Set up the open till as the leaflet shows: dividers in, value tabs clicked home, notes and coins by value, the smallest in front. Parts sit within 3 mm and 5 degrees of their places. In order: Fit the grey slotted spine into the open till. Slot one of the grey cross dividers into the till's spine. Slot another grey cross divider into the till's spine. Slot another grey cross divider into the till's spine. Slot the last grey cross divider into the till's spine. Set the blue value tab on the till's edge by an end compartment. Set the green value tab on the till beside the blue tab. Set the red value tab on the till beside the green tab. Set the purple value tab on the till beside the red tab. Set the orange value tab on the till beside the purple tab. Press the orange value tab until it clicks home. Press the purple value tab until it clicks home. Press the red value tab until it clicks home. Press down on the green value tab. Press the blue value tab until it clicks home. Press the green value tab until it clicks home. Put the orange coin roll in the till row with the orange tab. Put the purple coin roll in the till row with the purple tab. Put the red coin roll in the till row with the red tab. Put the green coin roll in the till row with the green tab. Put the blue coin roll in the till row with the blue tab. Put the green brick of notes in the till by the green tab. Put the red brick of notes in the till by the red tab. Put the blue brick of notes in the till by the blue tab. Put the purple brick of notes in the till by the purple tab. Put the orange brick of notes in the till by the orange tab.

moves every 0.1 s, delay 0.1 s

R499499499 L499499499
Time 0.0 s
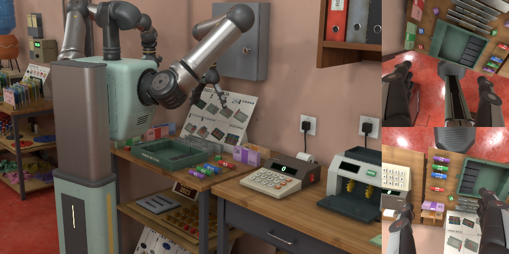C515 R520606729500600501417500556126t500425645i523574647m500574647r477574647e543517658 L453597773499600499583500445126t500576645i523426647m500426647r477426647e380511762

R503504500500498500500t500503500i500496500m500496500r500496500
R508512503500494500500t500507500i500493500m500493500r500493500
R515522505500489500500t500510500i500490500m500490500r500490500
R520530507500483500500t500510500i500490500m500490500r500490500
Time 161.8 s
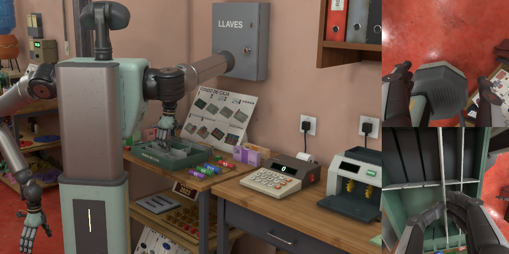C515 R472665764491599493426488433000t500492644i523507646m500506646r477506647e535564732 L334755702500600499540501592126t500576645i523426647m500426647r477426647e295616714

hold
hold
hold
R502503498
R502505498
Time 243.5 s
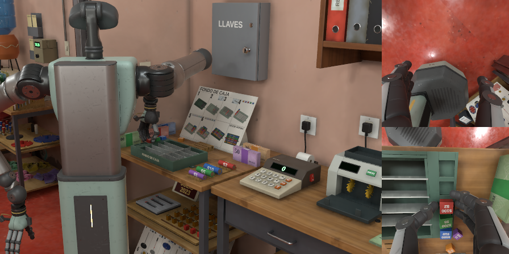C515 R450665795494600501428495569033t500476644i523517645m500527647r477525647e512565759 L319755696500600499524501597126t500576645i523426647m500426647r477426647e279616701

Rt500499501m500498500r500499500
Ri500503501
hold
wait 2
R501489500500501500500t500497500i500503500m500502500r500502500
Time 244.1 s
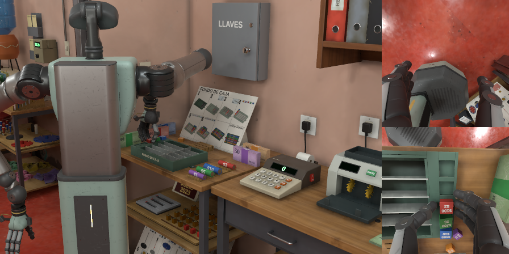C515 R450665795494600501428495569034t500474645i523525646m500525647r477525647e512565759 L319755696500600499524501597126t500576645i523426647m500426647r477426647e279616701

R504480503500503500500
R512478515500509499500i500502500
R521482530500516499500t500499500
R527489541499522499500e494494502
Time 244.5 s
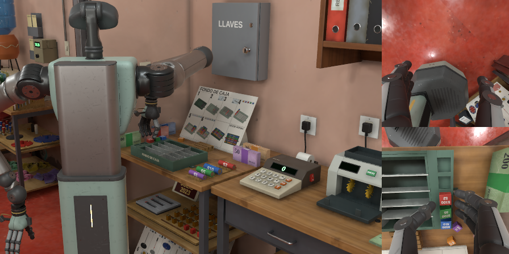C515 R452659798495600502433496574038t500471645i523527646m500527647r477527647e513562758 L319755696500600499524501597126t500576645i523426647m500426647r477426647e279616701

R531496546499525498500
R532504546499528498500
R530513543499529498500
R523522532500523498500
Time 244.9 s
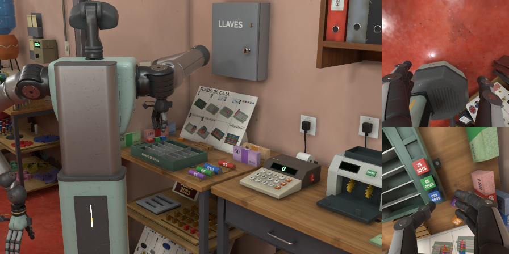C515 R465657817498600501465499594038t500471645i523527646m500527647r477527647e509562761 L319755696500600499524501597126t500576645i523426647m500426647r477426647e279616701

R515528520500516498500
R507524509500509499500
R502516502
R501507499
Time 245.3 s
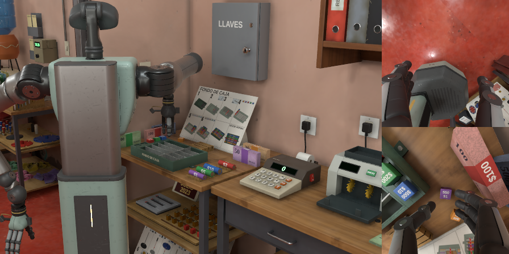C515 R472666827500600499490501599038t500471645i523527646m500527647r477527647e502570765 L319755696500600499524501597126t500576645i523426647m500426647r477426647e279616701

R501502498501500500500
hold
hold
hold
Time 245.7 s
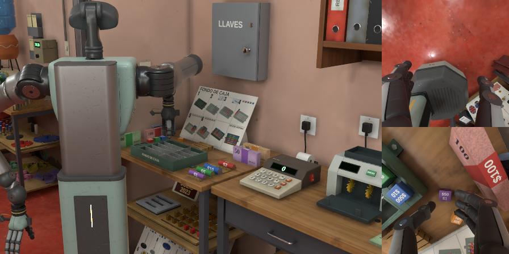C515 R472670827500600500491500600038t500471645i523527646m500527647r477527647e502571765 L319755696500600499524501597126t500576645i523426647m500426647r477426647e279616701

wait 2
R500506499500503500500
R500513500500505500500
R500515500
R501512500
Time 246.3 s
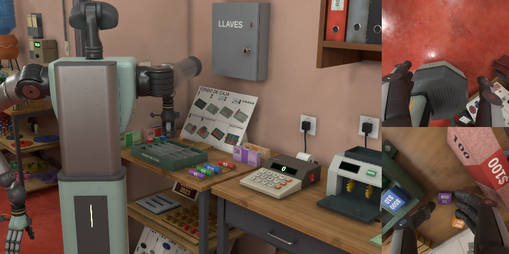C515 R472673828500600500495500600038t500471645i523527646m500527647r477527647e501574765 L319755696500600499524501597126t500576645i523426647m500426647r477426647e279616701

R501507499
hold
hold
hold
Rt500504500i500497500m500496500r500496500
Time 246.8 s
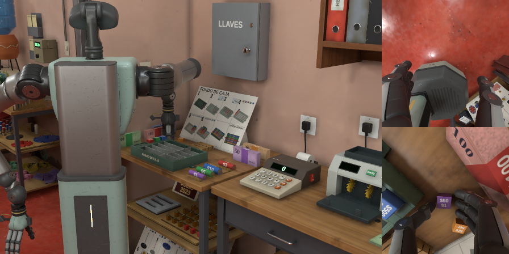C515 R472676828500600500495500600038t500471645i523527646m500527647r477527647e501576765 L319755696500600499524501597126t500576645i523426647m500426647r477426647e279616701

R501499499t500507500i500493500m500493500r500492500
Rt500505500i500490500m500490500r500494500
Rt500506500i500495500m500495500r500494500
Rt500506500i500495500m500495500r500495500
Rt500506498i500498499m500498499r500497499
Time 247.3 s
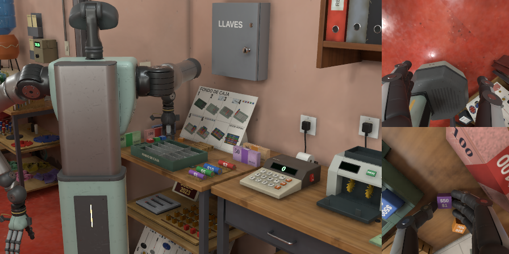C515 R472676828500600500495500600026t500476645i523520647m500520647r477520647e501576765 L319755696500600499524501597126t500576645i523426647m500426647r477426647e279616701

Rt500515494i500493497m500492497r500493497
Rt500523490i500488496m500487495r500490496
Rt500519491i500489496r500493497
Rt500518492i500488496m500485495r500495498
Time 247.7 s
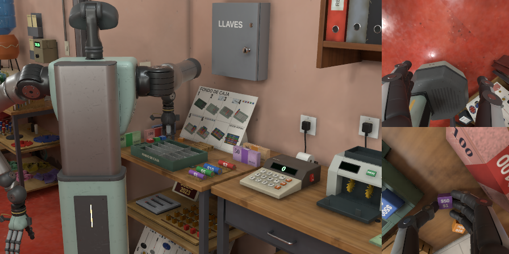C515 R472676828500600500495500600022t500480644i523520646m500521647r477513644e501576765 L319755696500600499524501597126t500576645i523426647m500426647r477426647e279616701

Rt500516494r500498500
Rr500499500
Rt500515494
hold
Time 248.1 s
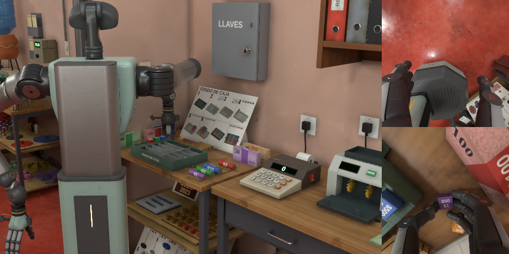C515 R472676828500600500495500600022t500481644i523520646m500521647r477508643e501576765 L319755696500600499524501597126t500576645i523426647m500426647r477426647e279616701

R501494499500496500500t500515494m500485495r500501500
R500485498500490500500e500486501
R499476496501478500500t500514495
R497469494501464500500
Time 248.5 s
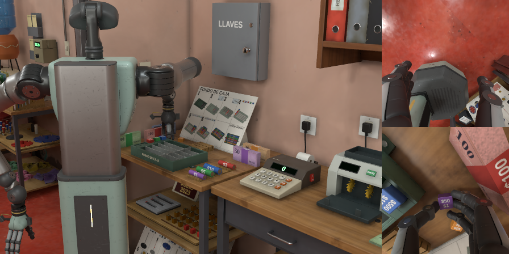C515 R472673828500600500488500599022t500481644i523520646m500521647r477509643e501573765 L319754696500600499524501597126t500576645i523426647m500426647r477426647e279616701

R495469491500456500500
R493473489500453501500
R491478487500451501500e501475495
R491482486500451500500
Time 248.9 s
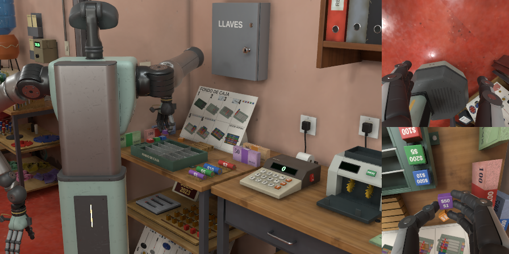C515 R469661825499600501432499574022t500481644i523520646m500521647r477509643e504562763 L319755696500600499524501597126t500576645i523426647m500426647r477426647e279616701

R490486484500452500500
R489489483499451501500t500514495i500489497m500486496r500501501e501490497
R488491482499451501500e501492497
R487493481500451501500e499489497
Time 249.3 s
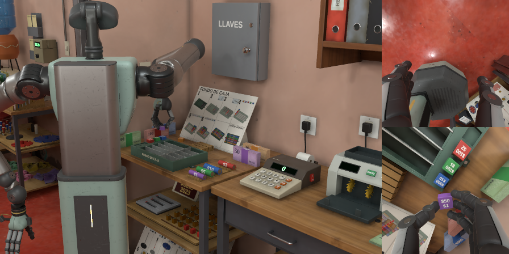C515 R465655819499600501401499517022t500481644i523519646m500521647r477509643e505554761 L319755696500600499524501597126t500576645i523426647m500426647r477426647e279616701

R485495479500452501500e499492498
R483497478499452501500t500513496e498497500
R483499477499451501500i500490497m500487496e494495501
R483500477499451501500e492490500
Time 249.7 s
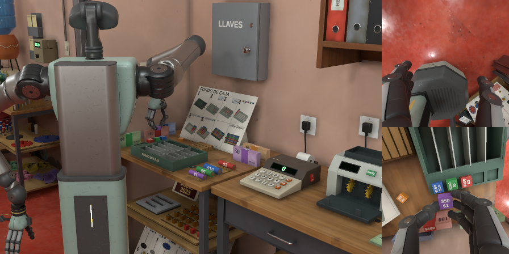C515 R457652809498600499422498438022t500480644i523519647m500520647r477510644e505550759 L319755696500600499524501597126t500576645i523426647m500426647r477426647e279616701

R484500477499451501500t500512495i500491497m500488496e492493501
R485501478499452500500t500512496r500501500e494499502
R485503479499452500500t500511496e491498503
R485504479499452501500e488493502
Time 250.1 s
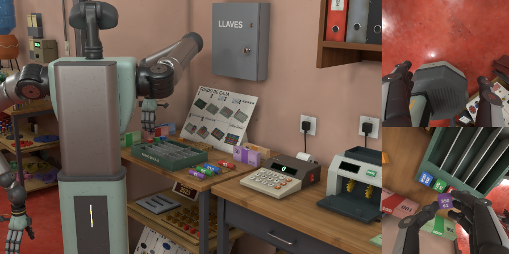C515 R450653800500600497485497401023t500480645i523519647m500520647r477511644e502547760 L319755696500600499524501597126t500576645i523426647m500426647r477426647e279616701

R486508480500457501500m500489496
R486514480500464500500
R489517483500474500500
R495515491500486500500
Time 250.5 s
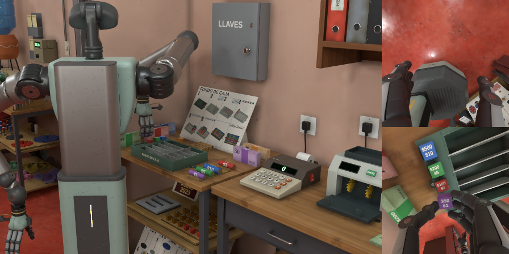C515 R443657791502600496548496413023t500480645i523519647m500520647r477511644e496546761 L319755696500600499524501597126t500576645i523426647m500426647r477426647e279616701

R500510497500494500500e499510504
hold
hold
hold
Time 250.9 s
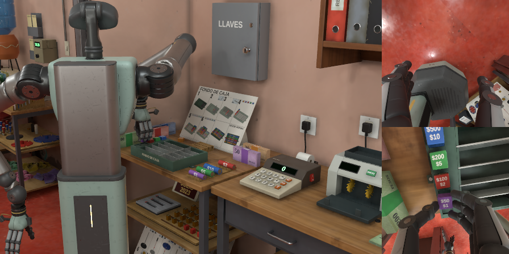C515 R441662789503600497560496420023t500480645i523519647m500520647r477511644e495549763 L319755696500600499524501597126t500576645i523426647m500426647r477426647e279616701

R500499499
hold
hold
hold
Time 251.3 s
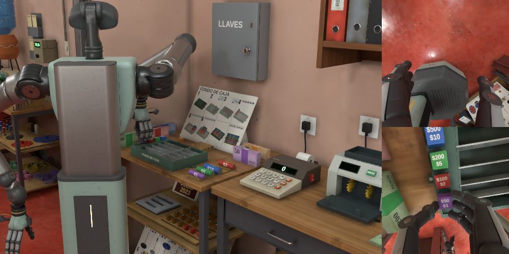C515 R441662789503600497560496420023t500480645i523519647m500520647r477511644e495549763 L319755696500600499524501597126t500576645i523426647m500426647r477426647e279616701

R502504499499498502500
R502508499499496503500e510512501
R502508499499497502500e508515502
R501506500e505512502
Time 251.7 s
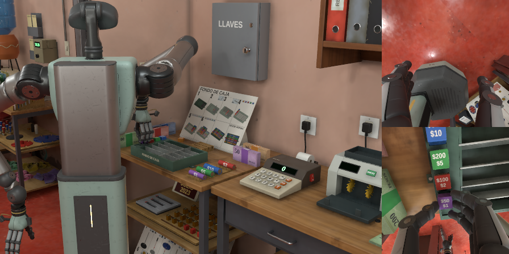C515 R441664789500600496563497422023t500480645i523519647m500520647r477511644e497551763 L319755696500600499524501597126t500576645i523426647m500426647r477426647e279616701

hold
hold
hold
Rt500506498i500495499m500494498
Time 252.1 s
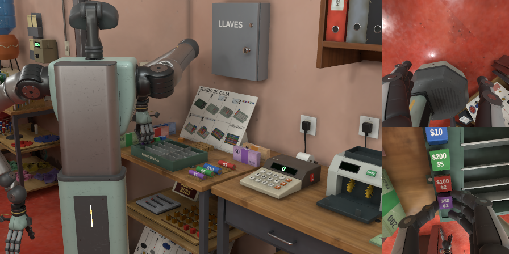C515 R442665789500600495563496422023t500480645i523519647m500520647r477511644e498554763 L319755696500600499524501597126t500576645i523426647m500426647r477426647e279616701

Rt500501500i500499500m500499500
Rt500499500i500501500m500501500r500501500
Rt500499500
Rt500499500i500501500m500501500r500502500
